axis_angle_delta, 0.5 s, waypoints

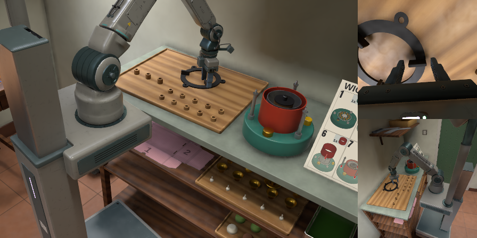R 586 -3 38, 0 0 -100, -49 -87 0, 56. Base. Camera -450 -823 786, 59 55 -59, 71 -71 4

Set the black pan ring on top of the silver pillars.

position: 0.0 0.0 -0.8; rotation: -0.15 -0.90 0.40 0.1; gripper: 1.6
base: 0.0 0.0 0.0
